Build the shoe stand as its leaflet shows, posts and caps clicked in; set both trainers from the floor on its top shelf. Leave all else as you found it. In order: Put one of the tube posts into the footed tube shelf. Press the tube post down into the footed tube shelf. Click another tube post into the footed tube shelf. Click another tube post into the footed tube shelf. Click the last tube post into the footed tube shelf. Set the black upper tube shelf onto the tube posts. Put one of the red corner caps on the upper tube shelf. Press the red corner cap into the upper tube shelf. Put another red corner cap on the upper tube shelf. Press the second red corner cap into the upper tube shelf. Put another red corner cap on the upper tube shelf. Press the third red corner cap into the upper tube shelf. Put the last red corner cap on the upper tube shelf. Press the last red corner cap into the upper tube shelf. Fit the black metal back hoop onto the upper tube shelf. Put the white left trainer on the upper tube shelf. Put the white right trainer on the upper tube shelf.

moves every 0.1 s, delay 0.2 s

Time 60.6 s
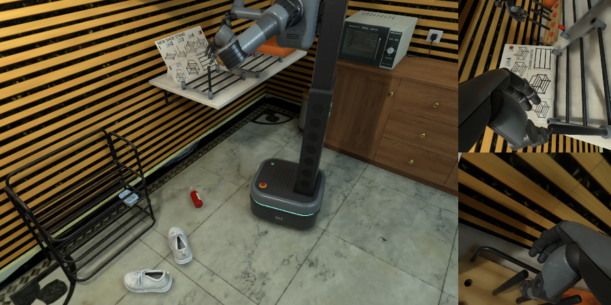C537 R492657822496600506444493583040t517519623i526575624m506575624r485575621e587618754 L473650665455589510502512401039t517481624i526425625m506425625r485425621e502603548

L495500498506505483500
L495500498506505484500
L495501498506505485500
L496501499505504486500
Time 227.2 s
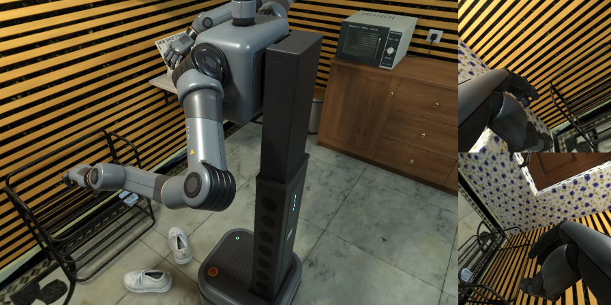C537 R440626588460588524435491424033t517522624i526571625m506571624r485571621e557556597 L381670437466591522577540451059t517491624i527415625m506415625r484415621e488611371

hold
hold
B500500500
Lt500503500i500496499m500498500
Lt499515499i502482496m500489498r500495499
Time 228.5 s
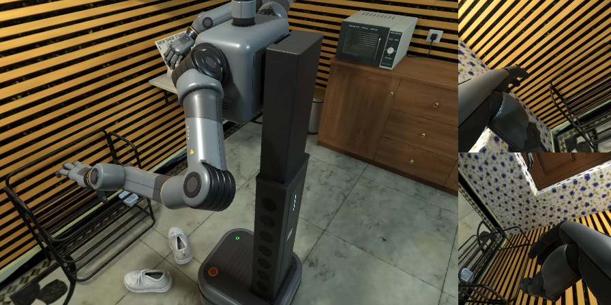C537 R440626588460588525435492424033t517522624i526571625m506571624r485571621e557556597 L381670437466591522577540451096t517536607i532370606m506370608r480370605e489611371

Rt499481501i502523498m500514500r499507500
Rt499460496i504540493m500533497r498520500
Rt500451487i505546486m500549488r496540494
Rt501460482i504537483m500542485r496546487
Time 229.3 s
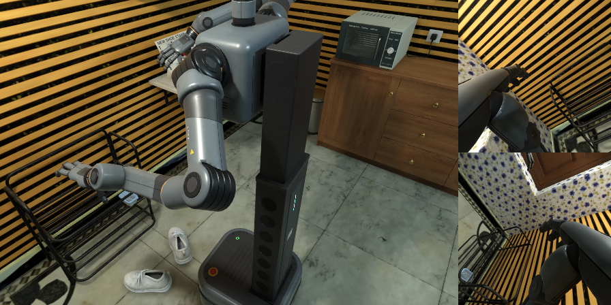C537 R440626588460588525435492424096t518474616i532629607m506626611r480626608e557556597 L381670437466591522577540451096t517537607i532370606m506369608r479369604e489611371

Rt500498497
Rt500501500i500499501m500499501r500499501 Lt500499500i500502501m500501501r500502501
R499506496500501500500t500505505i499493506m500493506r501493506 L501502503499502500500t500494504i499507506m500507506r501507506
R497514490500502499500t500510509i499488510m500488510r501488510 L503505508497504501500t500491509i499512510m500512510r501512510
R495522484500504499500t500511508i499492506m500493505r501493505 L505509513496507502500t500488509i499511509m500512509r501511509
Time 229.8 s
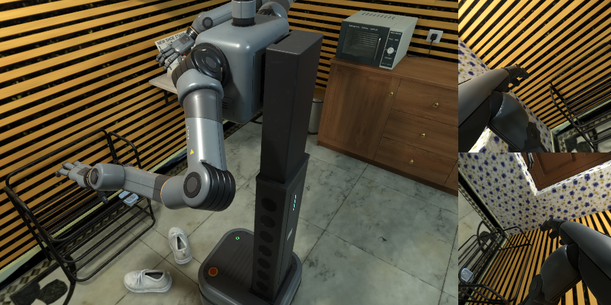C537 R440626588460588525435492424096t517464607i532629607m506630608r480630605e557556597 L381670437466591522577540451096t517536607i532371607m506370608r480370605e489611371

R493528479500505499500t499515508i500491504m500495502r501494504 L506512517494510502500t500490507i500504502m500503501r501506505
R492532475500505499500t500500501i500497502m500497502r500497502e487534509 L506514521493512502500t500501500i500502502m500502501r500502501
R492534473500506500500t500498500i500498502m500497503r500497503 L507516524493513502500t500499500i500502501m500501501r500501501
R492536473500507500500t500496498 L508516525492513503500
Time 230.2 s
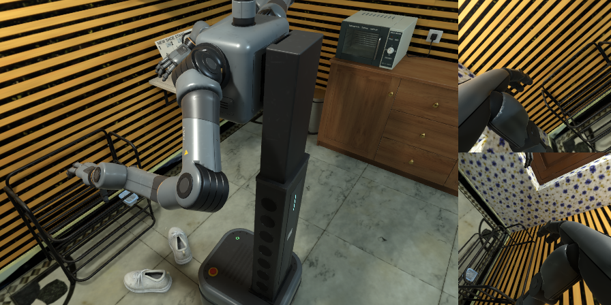C537 R438637580463589527431493428096t517478617i530617615m506621615r481620613e553562600 L383674443466592519569538439096t517524617i530382615m506380616r481381614e485611370

R491536473500506499500t500505501m500499500 L509516525492513503500t500496501i500504502m500504503r500503502
R491536473500506499500t500502500m500499501 L509517525492514502500t500498501i500500501m500501501r500501500
R491536473500506500500 L508517524492514502500i500499500
R490536472500506499500t500498499 L508517524492514503500t500501499
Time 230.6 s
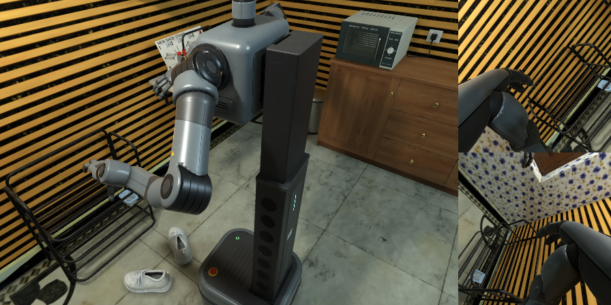C537 R434653568468590530424495435096t517478617i530617617m506618618r481618615e547582602 L387682454466593514554532422096t517523617i530385618m506383619r481383616e476613371

R491537472500507499500 L509517524493514503500
R492537473500507499500 L509517524493514502500
R492537473500506499500 L509516525492514502500
R491537472500506499500 L508516524492513503500
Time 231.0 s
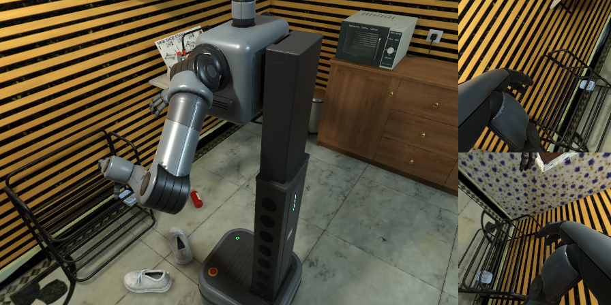C537 R430670556473590533417496444096t517477617i530616617m506618619r481618615e539605598 L390690465464593510535523409096t517523617i530383617m506383619r481383615e465614373

R491537472500506499500 L508517524492513503500
R491537472500506499500 L509517525492514502500
R491537473500506499500e485528470 L509516524492514502500
R492534475500505499500 L507514521493512502500
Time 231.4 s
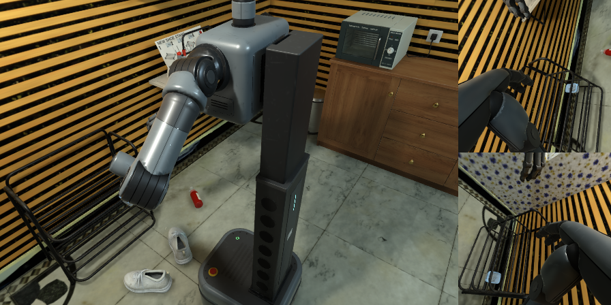C537 R426687544478591535412498452096t517477616i530616617m506618619r481618615e533623586 L394697476462592506514512402096t517523617i530383617m506383619r481383615e452615378

R494529478500505499500 L506511518495509501500
R495523483500504499500 L505509513496507501500
R497516487500502499500 L504506509497506501500
R498509492500501500500 L503504506
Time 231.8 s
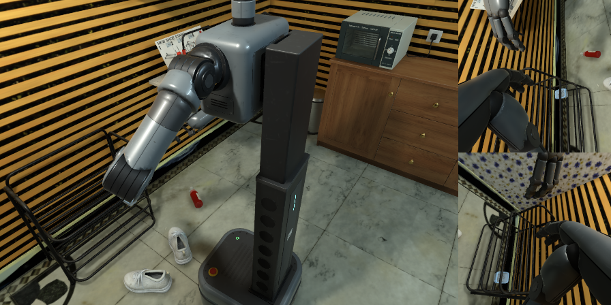C537 R423701534483591537409500459096t517477616i530616617m506618619r481618615e527635574 L396703485460592503497502400096t517523617i530383617m506383619r481383615e441616385

R499504497 L501501503499501500500
hold
hold
hold
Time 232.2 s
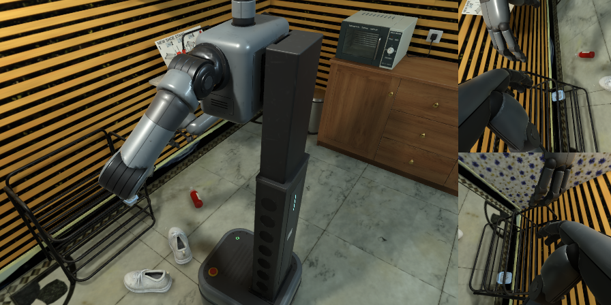C537 R422705531484591538408500461096t517477616i530616617m506618619r481618615e525638569 L397704487459591502493500400096t517523617i530383617m506383619r481383615e438617388

L501501500
R500503500e500503501 L501504500e500503500
R500507500e500507501 L500507500e500507500
R500511501e500511501 L500511500e500511499
R500514501e500515501 L500514500e500514499
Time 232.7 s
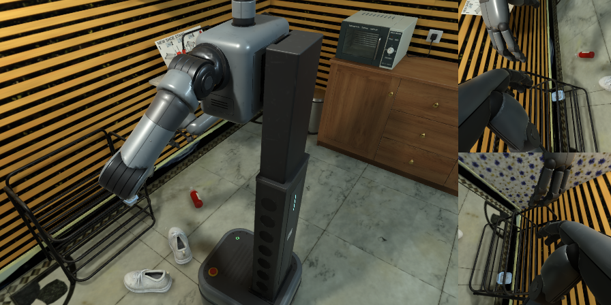C537 R422705531484591537408500461096t517477616i530616617m506618619r481618615e525638569 L397705487459591502493500400096t517523617i530383617m506383619r481383615e438617388

R500518500e500519500 L500518500e500518499
R500521500e500521500 L500521500e500521500
R500524500e500522499 L500524500e501523501
R500525500e500522498 L500525500e502524501
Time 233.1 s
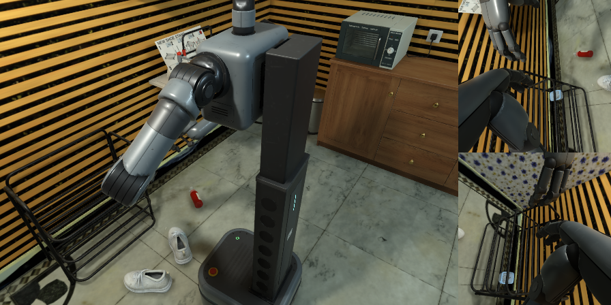C537 R422712531484591537408500461096t517477616i530616617m506618619r481618615e525644569 L397712487459591502493500400096t517523617i530383617m506383619r481383615e438624388

R500524500e500521498 L500524500e501523501
R500521500e500520500 L500521500e500520500
R500520499e500520500 L500520500e500520500
R500520500e500520500 L500520500e500520500
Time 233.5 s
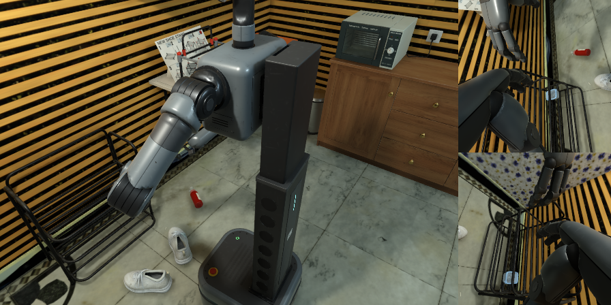C537 R422722531484591538408500461096t517477616i530616617m506618619r481618615e525654568 L397723487459591502493500400096t517523617i530383617m506383619r481383615e438634389

R500519500e500520500 L500519500e500519499
R500519500e500520500 L500519500e500519499
R501519500e500520500 L500519500e500519499
R501520500e500520500 L500521500e500520500
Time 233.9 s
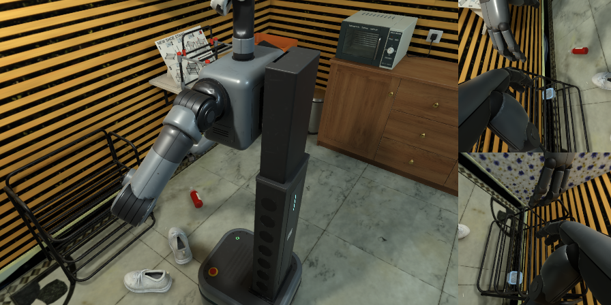C537 R422731531484591538408500461096t517477616i530616617m506618619r481618615e525663568 L397731487459591502493500400096t517523617i530383617m506383619r481383615e438643389

R500520500e500520500 L500520500e500520500
R500520500e500520500 L500519500e500519499
R500519500e500520500 L500519500e500519499
R500520500e500520500 L500521500e500520500
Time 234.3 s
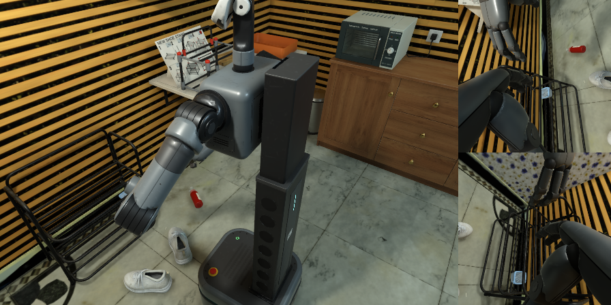C537 R423740531484591538408500461096t517477616i530616617m506618619r481618615e525672568 L397740487459591502493500400096t517523617i530383617m506383619r481383615e438652389

R500520500e500520500 L500520500e500520500
R500520500e500520500 L500519500e500520499
R500519500e500520501 L500519500e500519499
R500520500e500520500 L501520500e500520500
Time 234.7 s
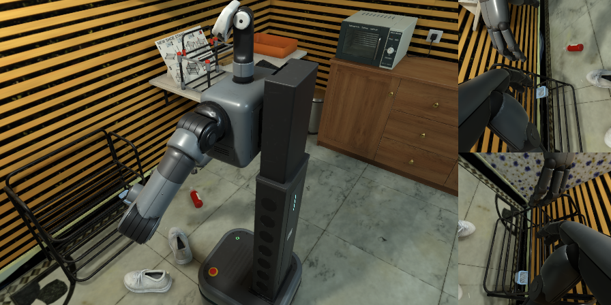C537 R422749531484591538408500461096t517477616i530616617m506618619r481618615e525681568 L397749487459591502493500400096t517523617i530383617m506383619r481383615e438661389

R500520500e500520500 L500520500e500520500
R500520500e500520500 L500520500e500520500
R500519500e500520500 L500519500e500519499
R500519500e500520500 L500519500e500520499
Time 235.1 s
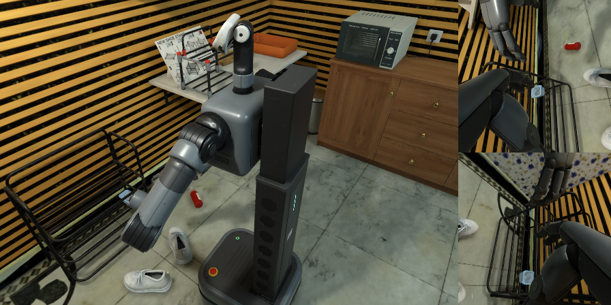C537 R422758531484591538408500461096t517477616i530616617m506618619r481618615e525690568 L397758487459591502493500400096t517523617i530383617m506383619r481383615e438669389

R500520500e500520500 L500520500e500520499
R500521500e500520500 L500521500e500521500
R500520500e500520500 L500520500e500520500
R500519500e500520500 L500520500e500520500
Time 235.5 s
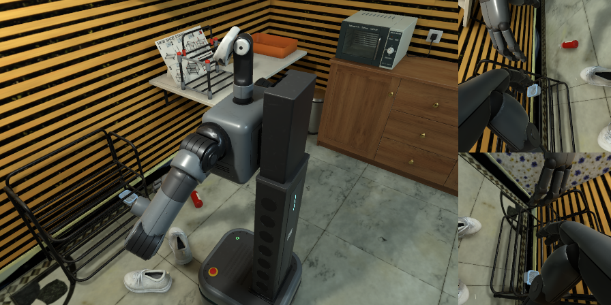C537 R422767531484591537408500461096t517477616i530616617m506618619r481618615e525699568 L397767487459591502493500400096t517523617i530383617m506383619r481383615e438678389

R500519500e500520500 L500519500e500519499
R500520500e500520500 L501519500e500520499
R500521500e500520500 L500521500e500520500
R500520500e500520500 L500521500e500520500
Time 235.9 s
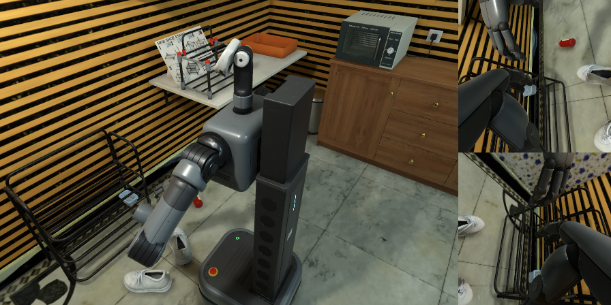C537 R422776531484591538408500461096t517477616i530616617m506618619r481618615e525708568 L397776487459591502493500400096t517523617i530383617m506383619r481383615e438687389

R500517500e500519501 L500517500e500518499
R500514500e500518502 L500513500e499516498
R500510500e500514502 L500510500e498512498
R500506500e500508501 L500506500e499507499
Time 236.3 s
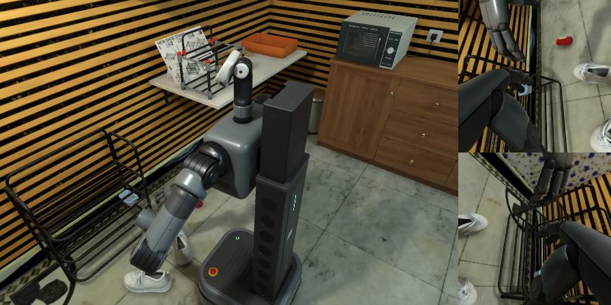C537 R422784531484591537408500461096t517477616i530616617m506618619r481618615e525716568 L397784487459591502493500400096t517523617i530383617m506383619r481383615e438696389

L500503500e500503500
hold
hold
hold
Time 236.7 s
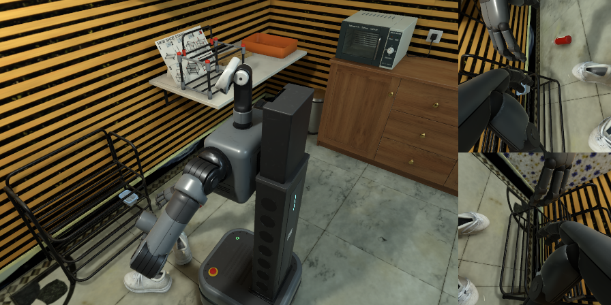C537 R422787531484591537408500461096t517477616i530616617m506618619r481618615e525720569 L397787487459591502493500400096t517523617i530383617m506383619r481383615e438699388

R500502500 L500501500
R501504500e500503500 L500504500e500503500
R501507500e500507500 L501508500e500508500
R500511500e500512500 L501511500e500512500
R500515500e500515500 L500514500e500515500
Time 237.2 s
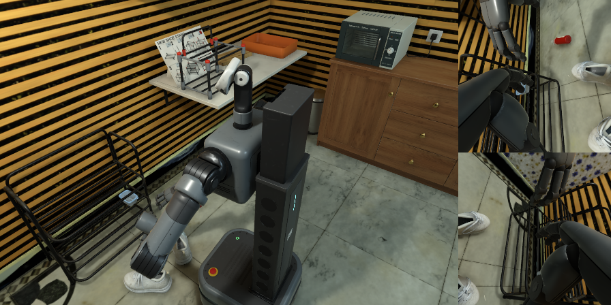C537 R423788531484591538408500461096t517477616i530616617m506618619r481618615e525721569 L397789487459591502493499400096t517523617i530383617m506383619r481383615e438700388

R500518500e500518500 L500518500e500518500
R500521500e500520499 L500521500e500521501
R500524500e500521498 L500524500e501523501
R500525500e500521498 L500525500e502523501
